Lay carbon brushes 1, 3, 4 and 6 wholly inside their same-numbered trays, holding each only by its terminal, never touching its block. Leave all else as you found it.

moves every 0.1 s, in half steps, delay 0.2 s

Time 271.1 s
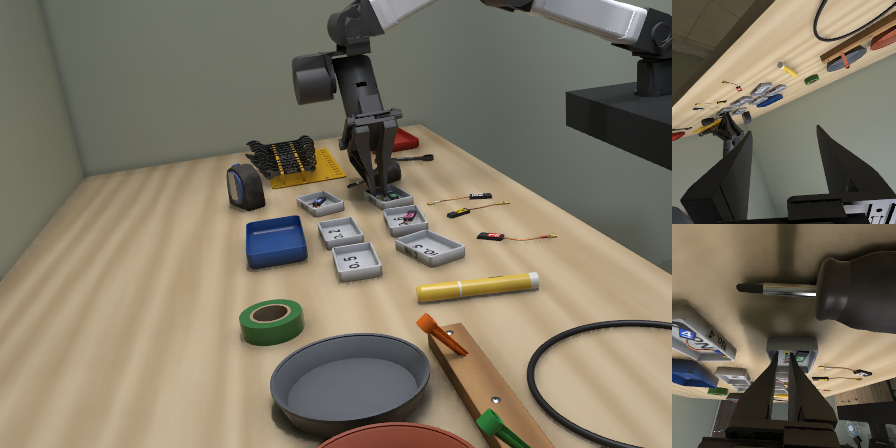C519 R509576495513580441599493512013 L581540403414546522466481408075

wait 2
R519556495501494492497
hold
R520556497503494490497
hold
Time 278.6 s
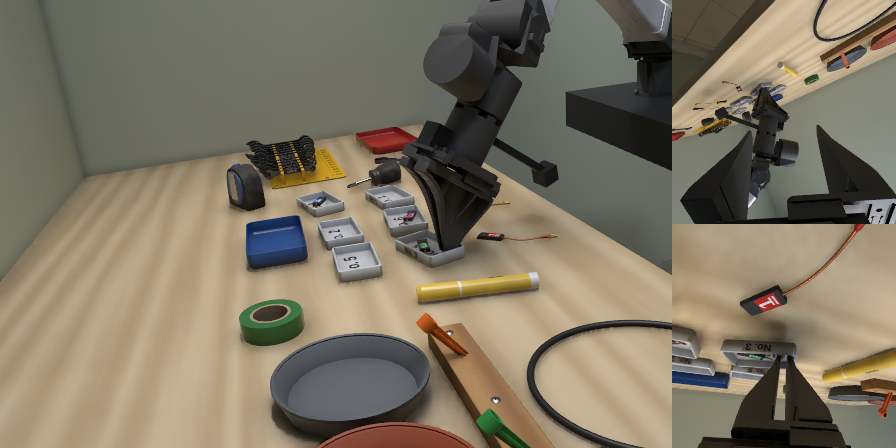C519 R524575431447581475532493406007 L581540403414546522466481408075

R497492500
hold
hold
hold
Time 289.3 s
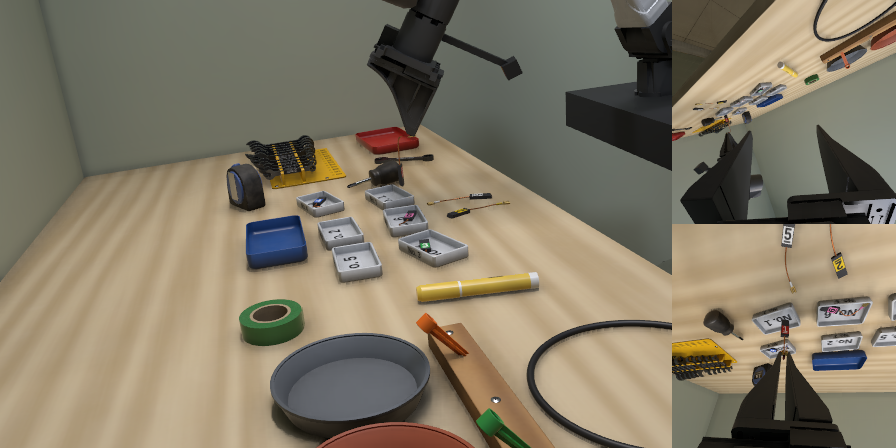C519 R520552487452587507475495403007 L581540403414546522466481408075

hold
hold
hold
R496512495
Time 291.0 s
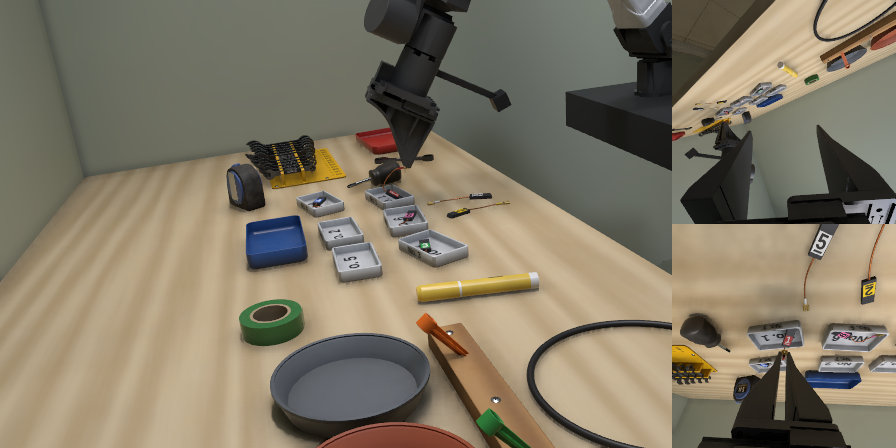C519 R517565492451587495499494400007 L581540403414546522466481408075

R458536515496442505500
R458538515496448505500
R459538512496458505500
R465536510
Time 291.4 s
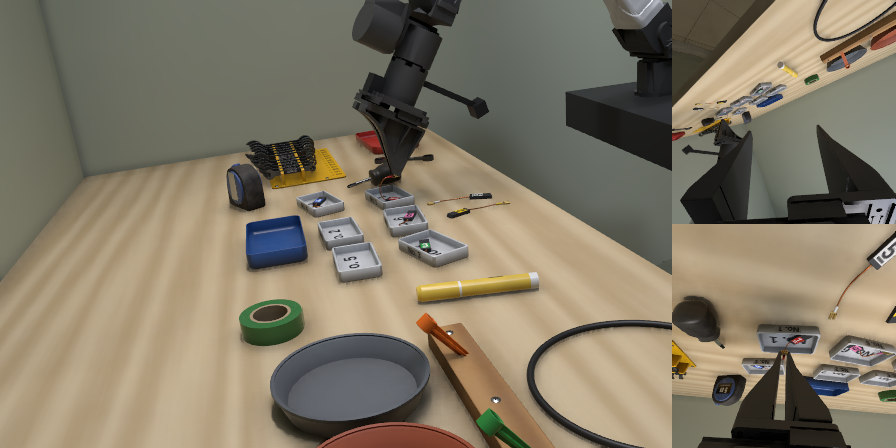C519 R513570496453587484523494403007 L581540403414546523466481408075

R478540504498482504500
R494544502498488501500
R502544499499494498500
R507540499
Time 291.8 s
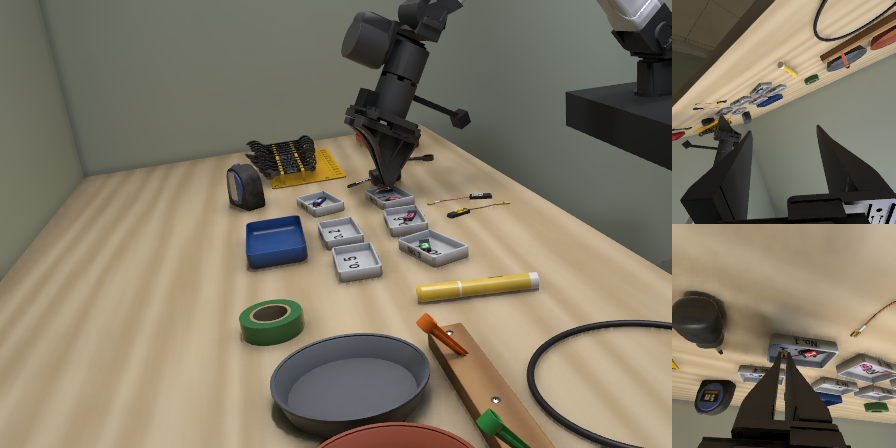C519 R510574499455587479534495406007 L581540403414546522466481408075

R508536501499496496500
hold
hold
hold
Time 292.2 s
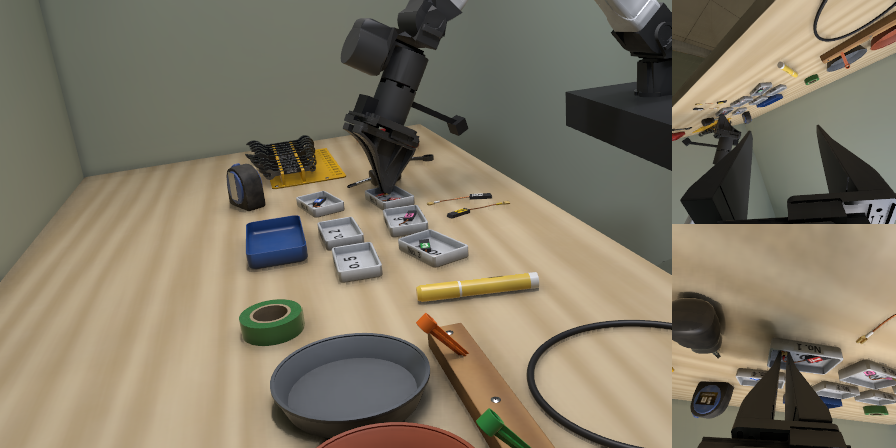C519 R510576499455587478535495406007 L581540403414546522466481408075

R503510500499498498505
R497496500500500500500
R497494500
R497494500
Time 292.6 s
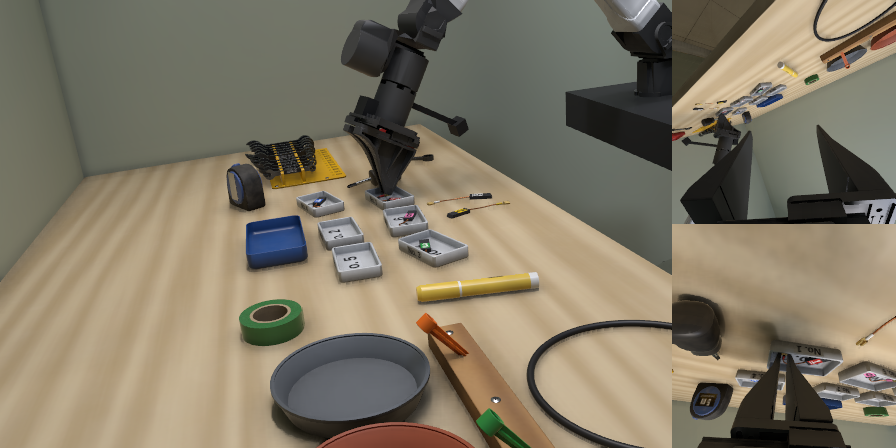C519 R510576499455587478535495406012 L581540403414546522466481408075

hold
hold
hold
hold
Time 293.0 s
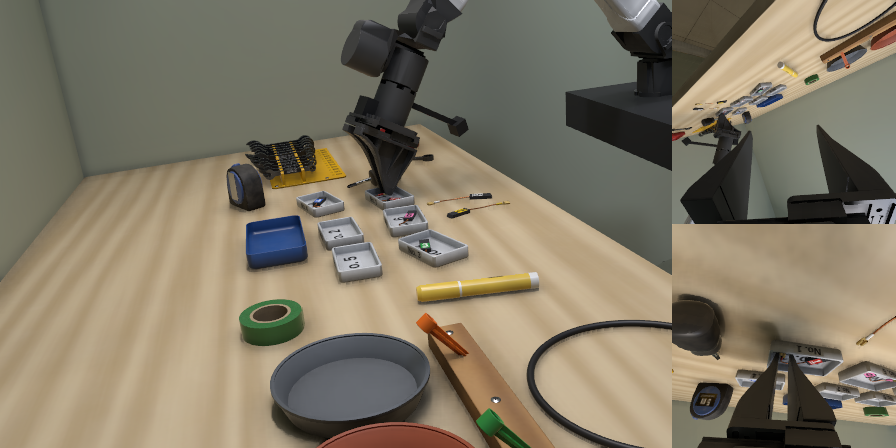C519 R510576499455587479535495406012 L581540403414546523466481408075

hold
hold
hold
hold
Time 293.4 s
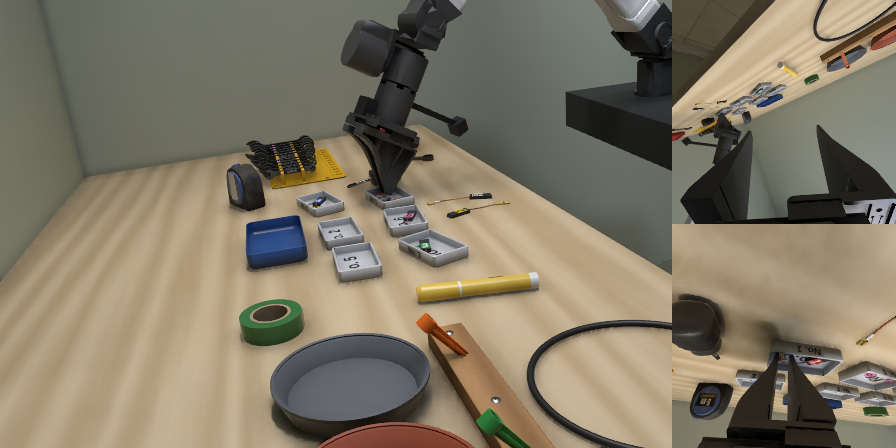C519 R510576499455587479535495406012 L581540403414546523466481408075

R497490500498500501500
R494472499
R494450499
R501434502500502500500
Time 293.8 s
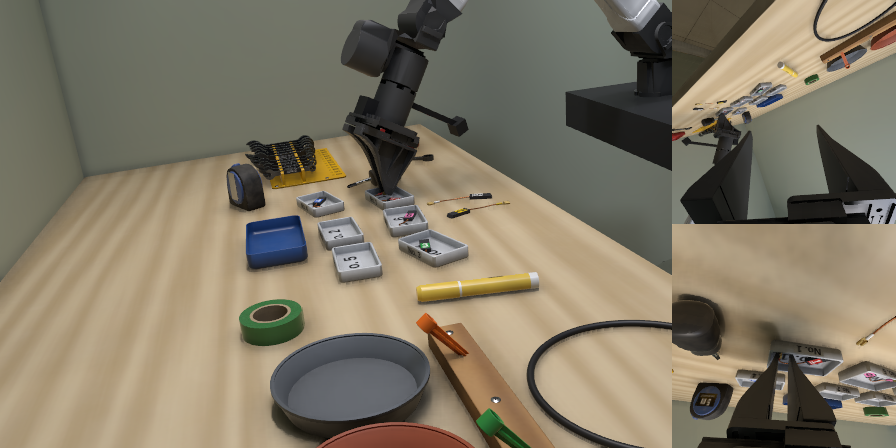C519 R510576499455587479535495406012 L581540403414546523466481408075

R506416505499502498500
R513388507499504498500
R521366511499504498500
R544354514498502494500
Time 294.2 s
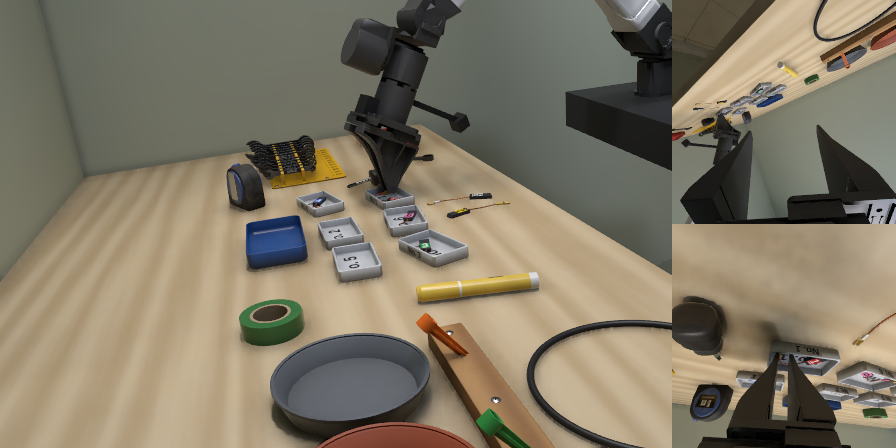C519 R512573499457588479535495406012 L581540403414546522466481408075

R569352520498502491500
R584364523499502488500
R587382524499502488540
R574410521498502491540
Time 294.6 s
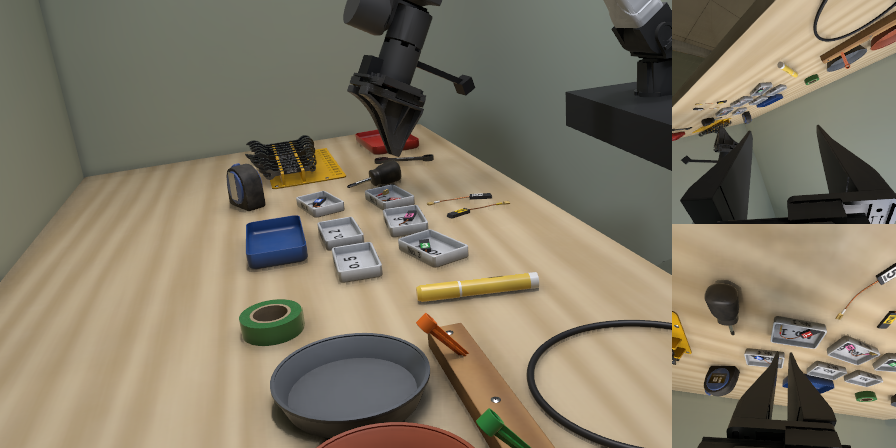C519 R516556501458588480534495406012 L581540403414546522466481408075

R559442517498500491540
R547470514498500491537
R536490510
R529496508
